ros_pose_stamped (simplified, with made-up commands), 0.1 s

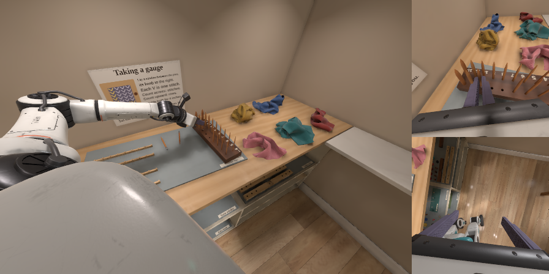R 274 -280 331, 15 3 -99, -29 -95 -8, 128. L 567 490 113, 77 4 -63, 5 -100 -1, 9. Base. Head 42 41. Camera 132 57 545, 56 51 -66, 67 -74 0
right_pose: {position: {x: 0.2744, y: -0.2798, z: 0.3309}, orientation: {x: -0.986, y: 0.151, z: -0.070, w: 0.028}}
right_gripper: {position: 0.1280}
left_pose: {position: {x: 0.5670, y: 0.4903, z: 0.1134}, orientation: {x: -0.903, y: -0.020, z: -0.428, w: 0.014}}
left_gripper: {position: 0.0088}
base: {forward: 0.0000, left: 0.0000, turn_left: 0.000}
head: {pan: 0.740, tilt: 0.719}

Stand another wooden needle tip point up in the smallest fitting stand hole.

right_pose: {position: {x: 0.2746, y: -0.2801, z: 0.3310}, orientation: {x: -0.986, y: 0.151, z: -0.070, w: 0.028}}
left_pose: {position: {x: 0.5669, y: 0.4904, z: 0.1101}, orientation: {x: -0.904, y: -0.020, z: -0.428, w: 0.014}}
left_gripper: {position: 0.0000}
head: {pan: 0.738, tilt: 0.720}
